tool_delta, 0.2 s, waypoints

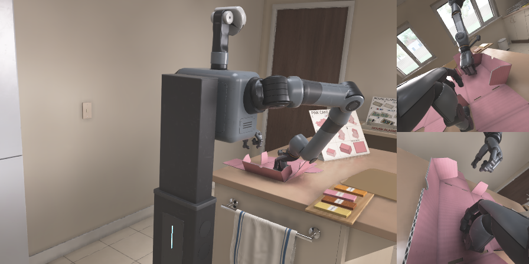R 419 560 1626, -2 100 1, -25 -1 97, 0, tips 14 48 102, 24 44 104, 6 43 69, -13 41 62. L 312 474 1804, 12 96 -27, -75 26 61, 30, tips 17 -14 108, 27 -78 109, 6 -44 75, -13 -40 67. Base. Camera 557, 1 22 98, 100 -5 0

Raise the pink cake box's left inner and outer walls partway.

R497494519503500499501t505502502i500498500m500500500r500500500 L518539498497500499499t499500500i500500500m500500500r500500500 B500500500
